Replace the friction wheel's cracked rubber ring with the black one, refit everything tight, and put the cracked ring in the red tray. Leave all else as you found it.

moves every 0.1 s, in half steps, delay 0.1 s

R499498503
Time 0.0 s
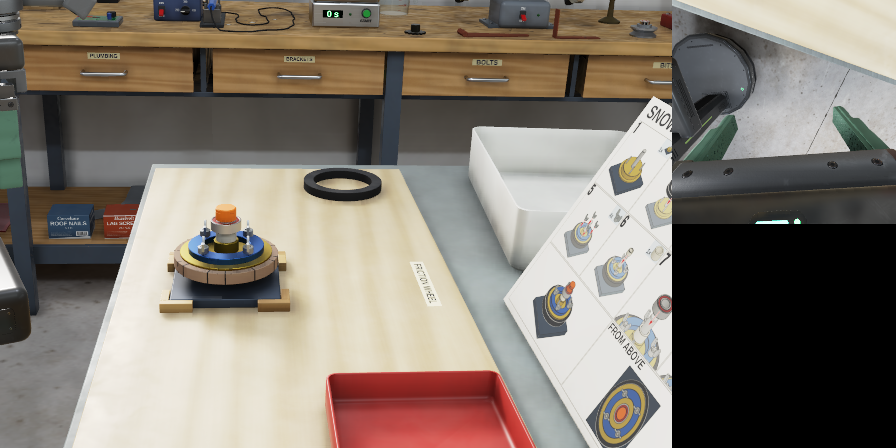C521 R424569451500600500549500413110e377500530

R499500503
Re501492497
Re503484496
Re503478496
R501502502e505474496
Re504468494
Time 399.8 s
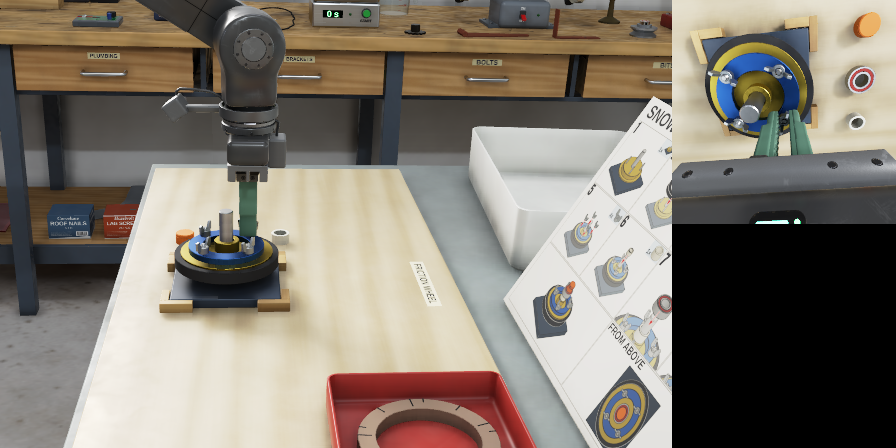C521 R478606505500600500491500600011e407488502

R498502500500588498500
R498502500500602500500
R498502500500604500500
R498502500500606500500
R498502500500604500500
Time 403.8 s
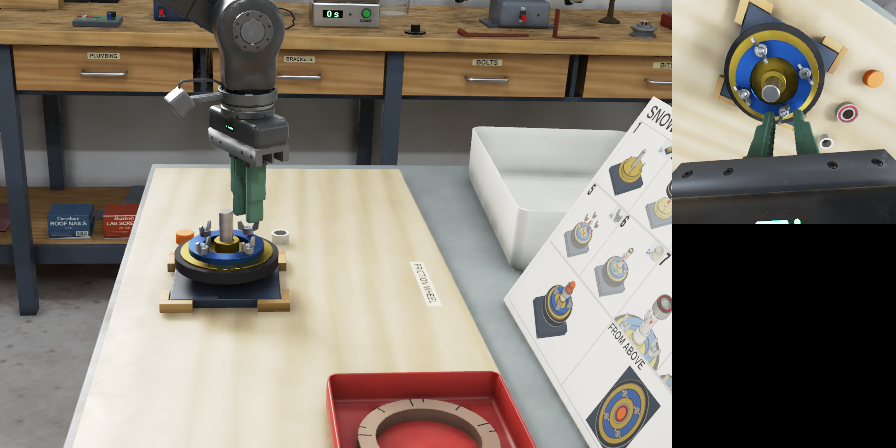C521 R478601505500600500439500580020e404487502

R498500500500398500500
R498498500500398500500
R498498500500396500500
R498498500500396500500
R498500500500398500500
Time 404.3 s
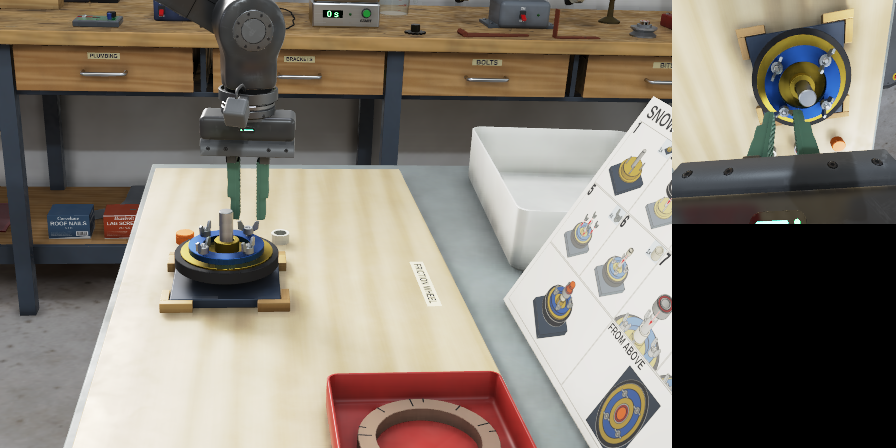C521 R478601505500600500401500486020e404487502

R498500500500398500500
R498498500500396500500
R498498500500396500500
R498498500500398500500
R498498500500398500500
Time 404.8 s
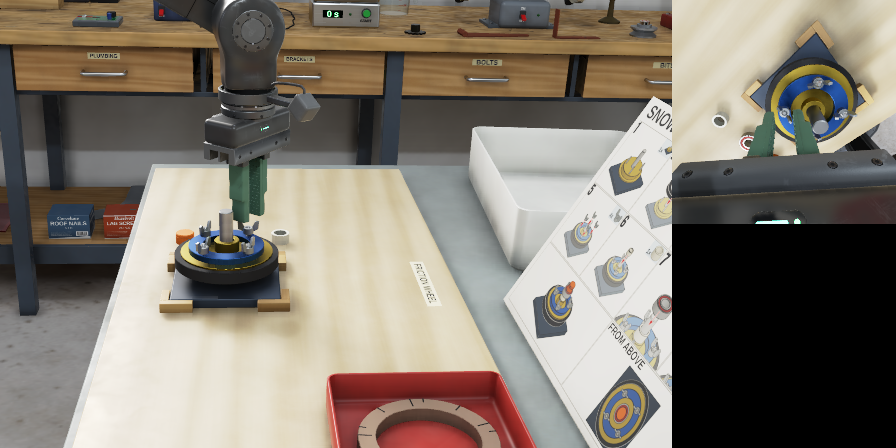C521 R478601505500600500456500410020e404487502

R498498498500396500500
R498500498500396500500
R498500500500396500500
R498498500500398500500
R498498500500398500500
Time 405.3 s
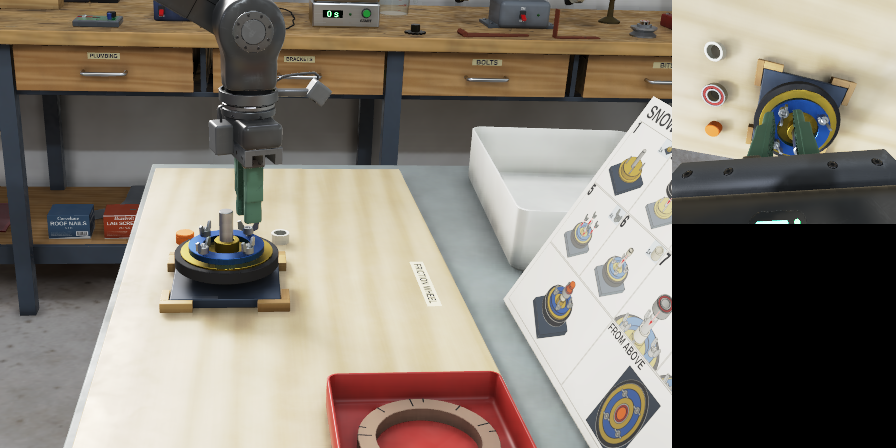C521 R478601505500600500550500413020e404487502

R496498499500396500500
R496498499500396500500
R498498500500396500500
R498500500500398500500
R498500500500398498500
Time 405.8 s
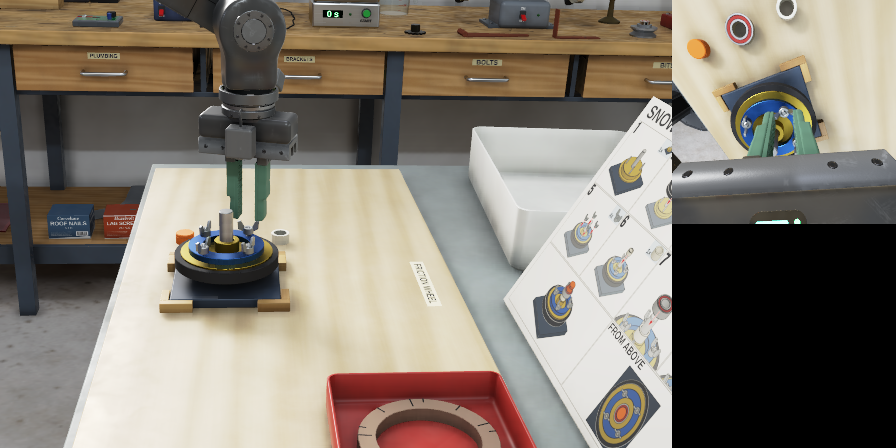C521 R478601505500600500600500493020e404487502

R498498500500396498500
R498498500500396500500
R498498500500398500500
R498498500500398500500
R498498500500396500500
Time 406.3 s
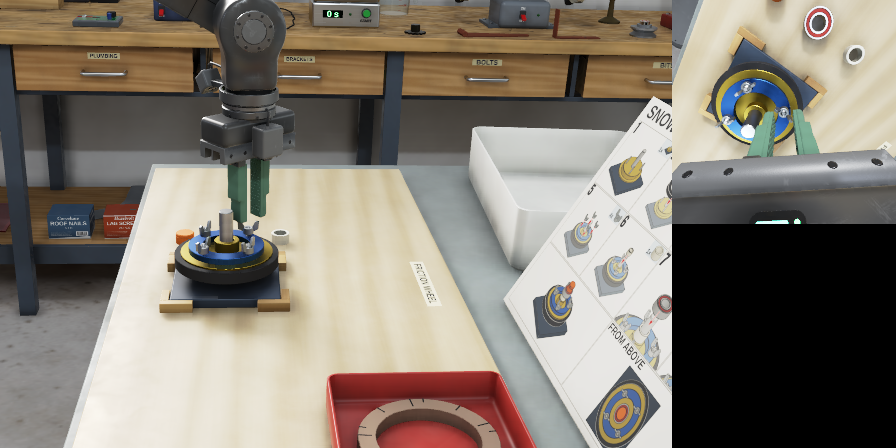C521 R478601505500600500569500572020e404487502

R498500500500396500500
R498500500500404498500
R498498500500440498500
hold
R498498500
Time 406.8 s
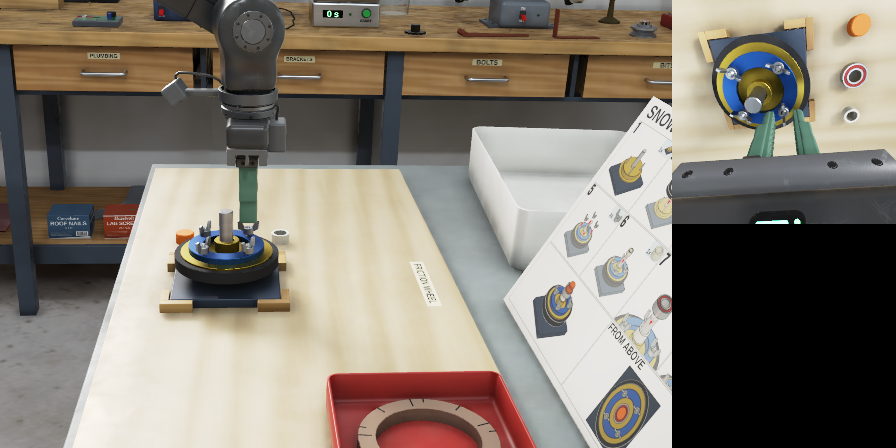C521 R478601505500600500492500600020e404487502

R498500500500500500500
hold
R498500500
R496512499
R496524499
R498522500
R498514500
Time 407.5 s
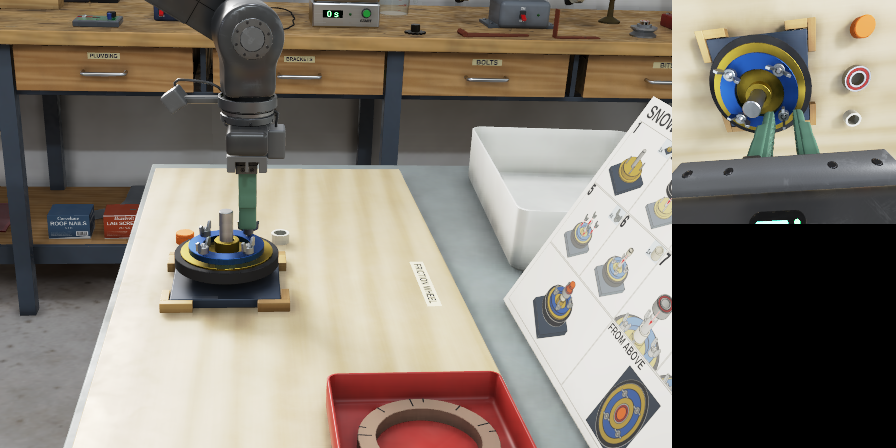C521 R478604505500600500491500600020e405487502

hold
hold
R498498498500500500480
hold
hold
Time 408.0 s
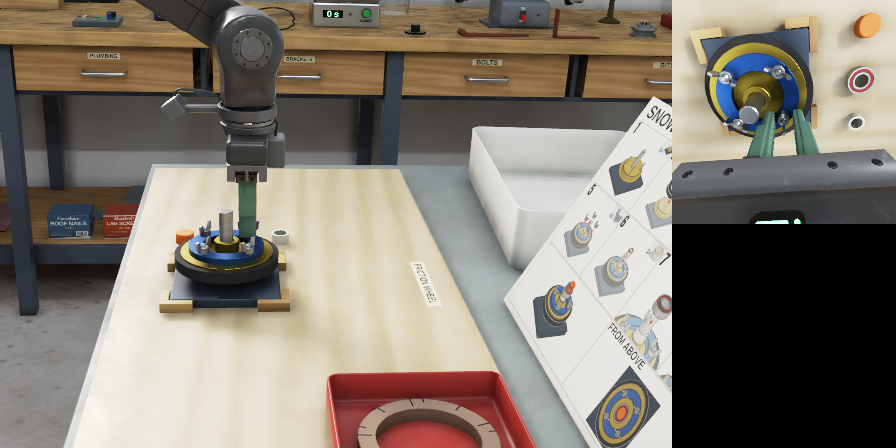C521 R478606505500600500491500600020e406488502

hold
hold
hold
R498500500500508500500
R498500500500544500500
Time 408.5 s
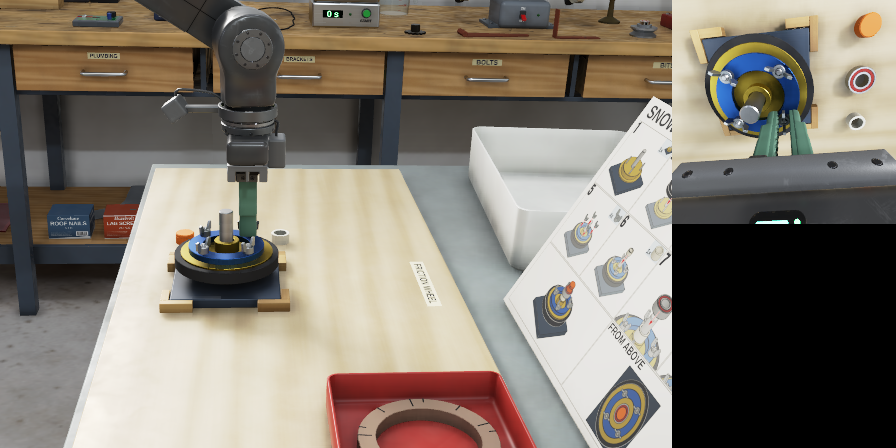C521 R478606505500600500491500600012e406488502

R498500500500582500500
R498500500500600500500
R498500500500604500500
R498500500500606500500
R498500500500604500500
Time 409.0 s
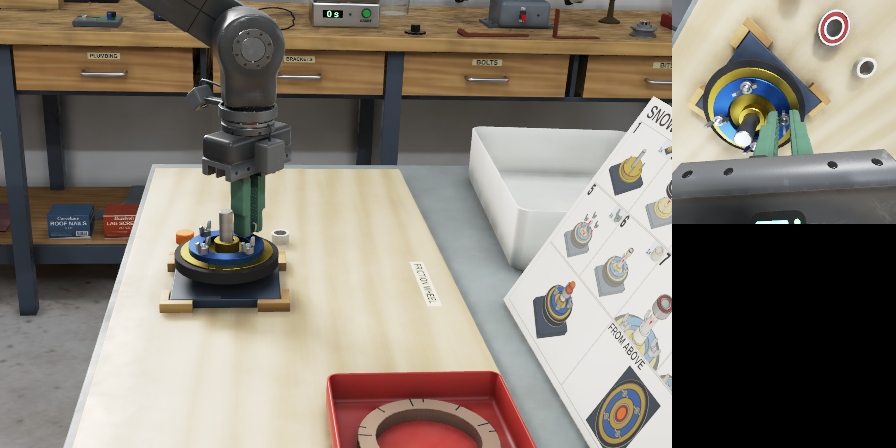C521 R478606505500600500566500575012e406488502

R498500500500604500500
R498500500500604500500
R498500500500604500500
R498500500500606500500
R498500500500606500500
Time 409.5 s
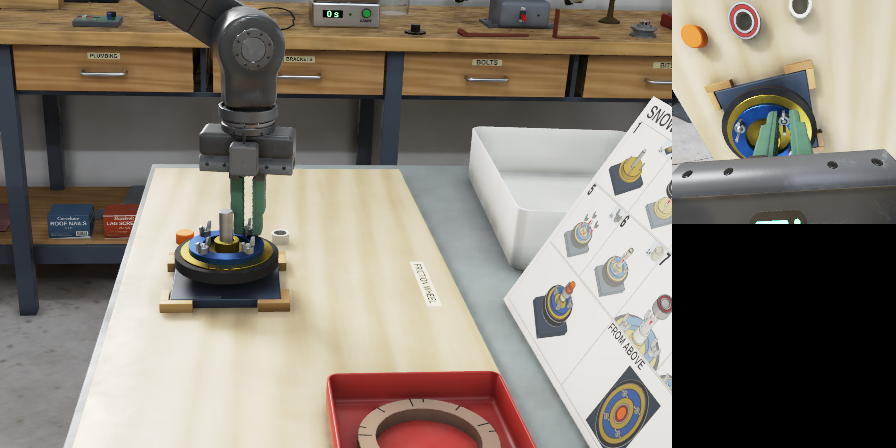C521 R478606505500600500599500486012e406488502

R498500500500604500500
R498500500500604500500
R498500500500604500500
R496500499500604500500
R496500499500606500500
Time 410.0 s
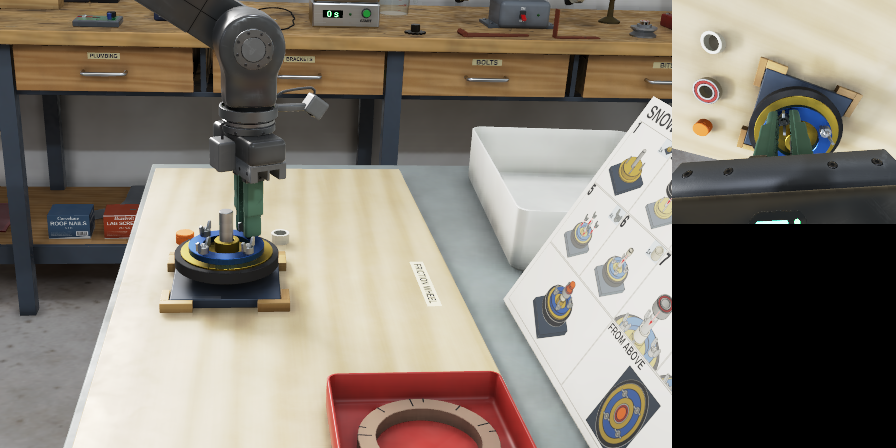C521 R478606505500600500543500410012e407488502

R496500499500606500500
R496500499500604500500
R496500499500604500500
R496500499500604500500
R496500499500604500500
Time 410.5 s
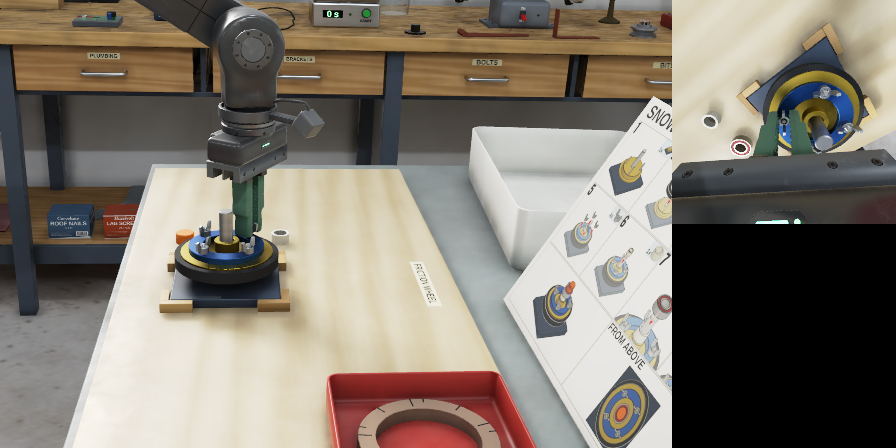C521 R478606505500600500448500415012e406488502

R498500500500604500500
R498500500500604500500
R498500500500606500500
R498500500500606500500
R498500500500604500500
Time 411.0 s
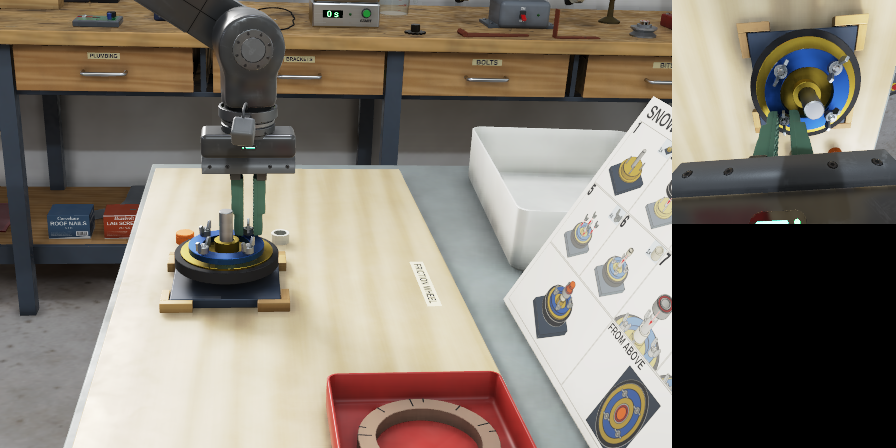C521 R478606505500600500400500497012e407488502

R498500500500604500500
R498500500500604500500
R498500500500604500500
R498500500500598500510
R498500500500562500508
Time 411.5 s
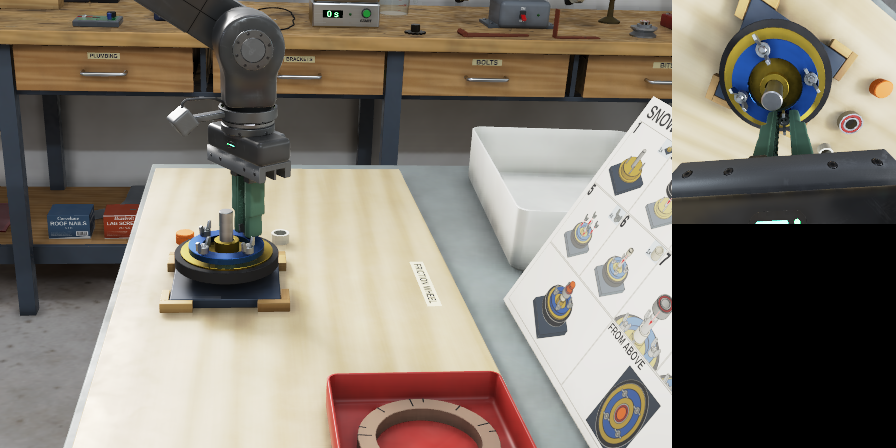C521 R478606505500600500442500581012e407488502

hold
hold
R498496500
R498478500500492500500
R498464500500478500500
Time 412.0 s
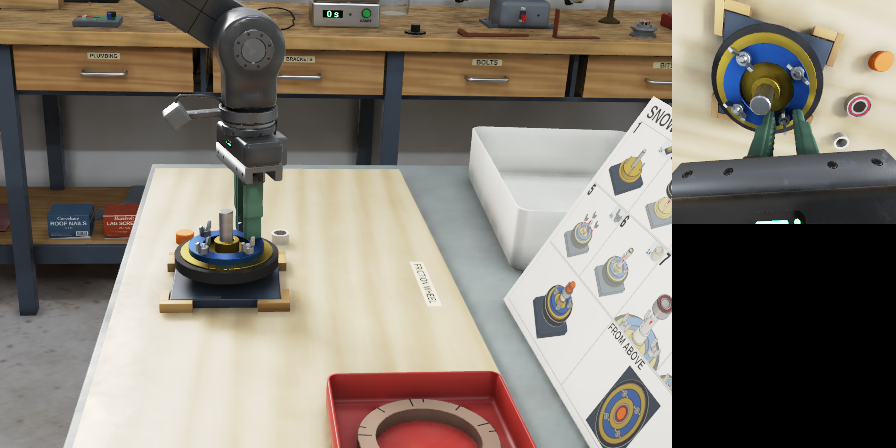C521 R478606505500600500457500590020e407488502

R498472500500446500500
R498490500500414500500
R498498500500400500500
R498498500500398500500
R498498500500398500500
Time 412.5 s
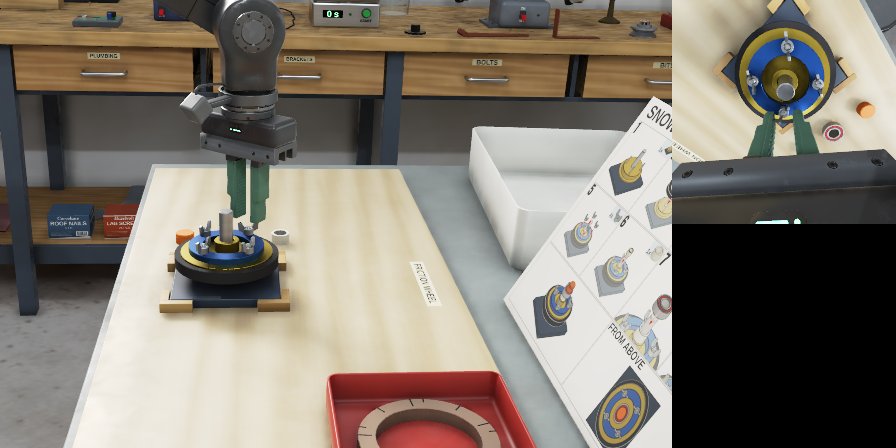C521 R478601505500600500410500543020e404487502

R498500500502396500500
R498500500502396500500
R498498500500398500500
R498498500500398500500
R498498500500396500500
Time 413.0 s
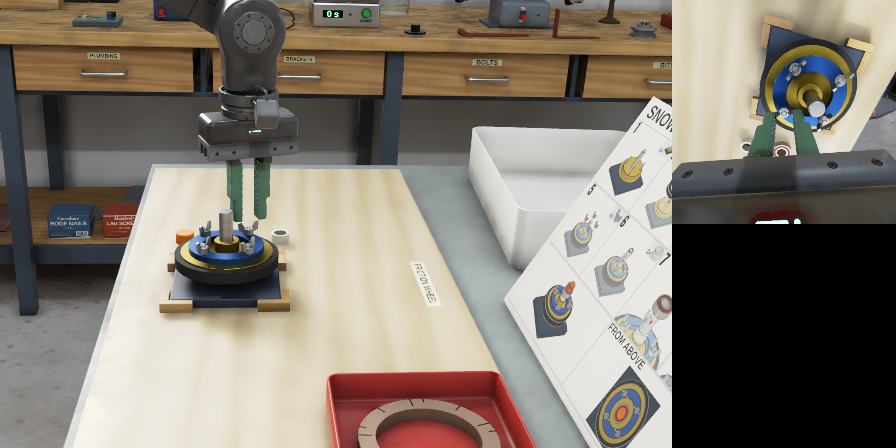C521 R478601505500600500409500458020e404487502

R498500500500396500500
R498500500500396500500
R498498500500396500500
R498498500500398500500
R496498499500398500500
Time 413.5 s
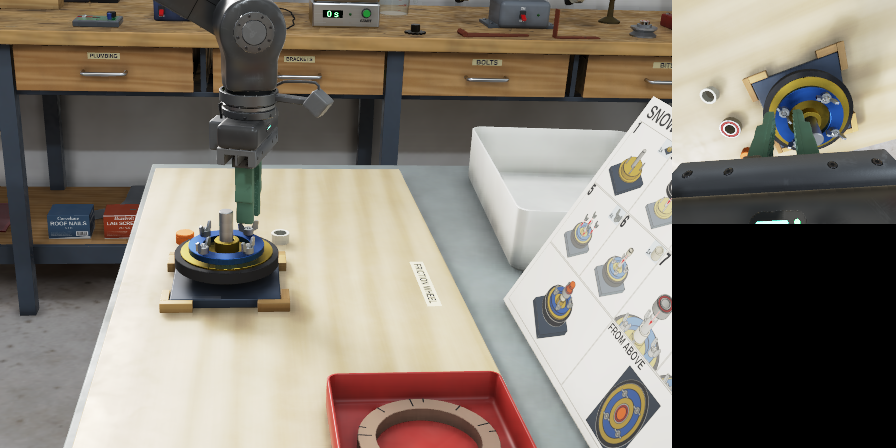C521 R478601505500600500494500400020e404487502

R496498499500396500500
R498498500500396500500
R498498500500398500500
R498500500500398500500
R498500498500396500500
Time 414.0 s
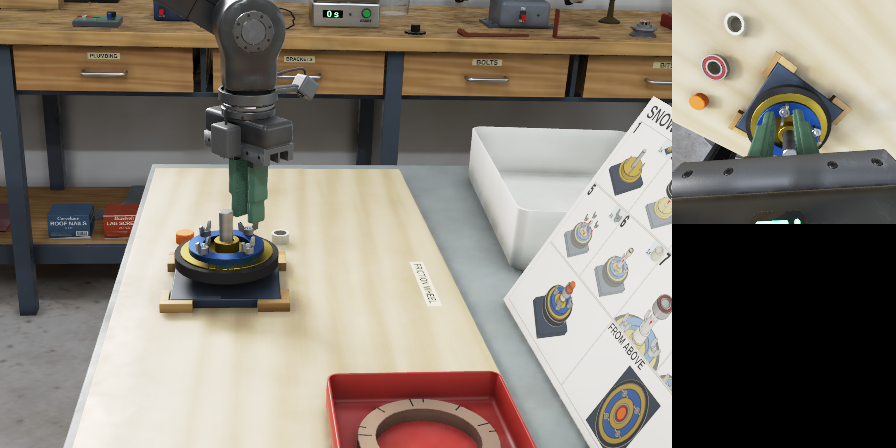C521 R478601505500600500579500439020e404487502

R498498498500396500500
R498498500500398500500
R498498500500398500500
R498498500502396500500
R498498500502396500500
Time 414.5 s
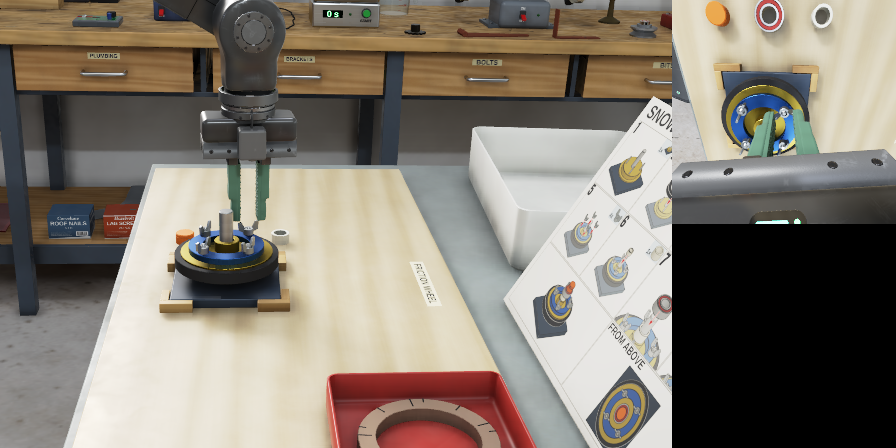C521 R478601505500600500598500522020e404487502

R498498500500396498500
R498498500500396498500
R498498500500398500500
R498500500500398500500
R498500500500404500500
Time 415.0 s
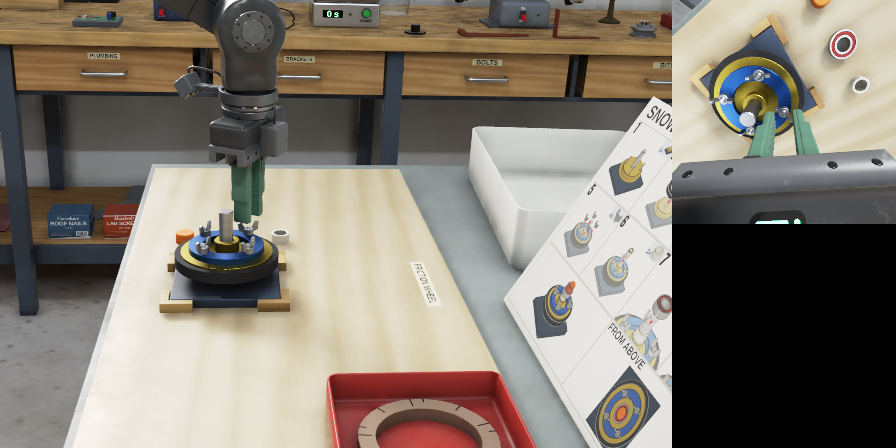C521 R478601505500600500527500596020e404487502

R498498500500440500500
R498498500
hold
R496498499500500500500
hold
R498502500
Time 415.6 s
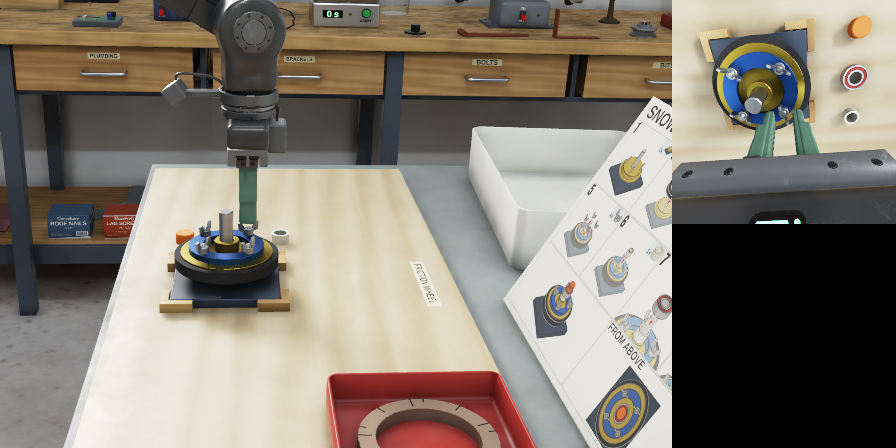C521 R478601505500600500491500600020e404487502

R498514500
R498524500
R498522500
R498512500500500498500
R498504500
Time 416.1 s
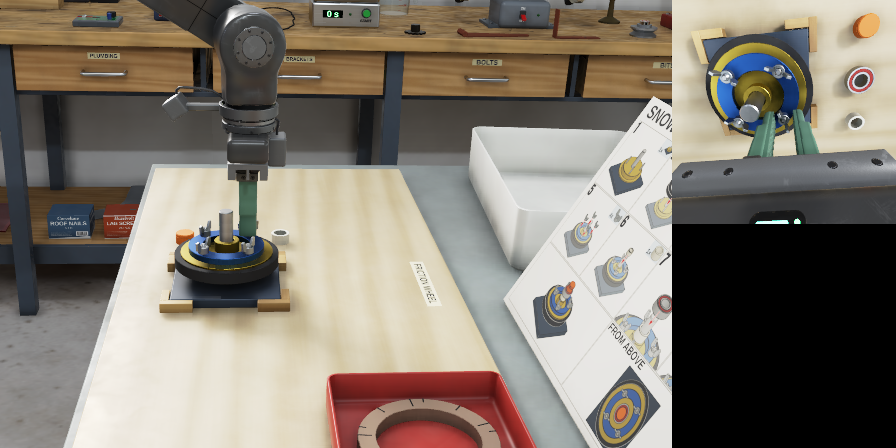C521 R478606505500600500491500600020e406488502

hold
hold
R498498498500500500480
hold
hold
hold
